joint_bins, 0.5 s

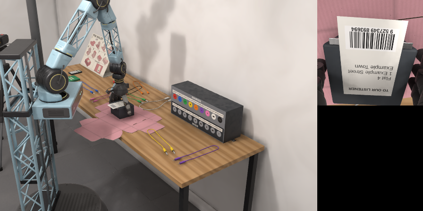R joints -40 34 6 134 -20 11 -61, 395 331 53, 4 3 -100, -58 82 0, 152, tips 0 -91 176, 30 89 178, 0 89 178, -30 89 178. Torso joints 537. Base. Camera 611 -1929 1112, 1 91 -42, 100 -1 0

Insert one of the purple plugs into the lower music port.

144 97 146 129 145 159 111 255 128 128 128 128 128 128 128 128 128 128 128 128 128 128 128 128
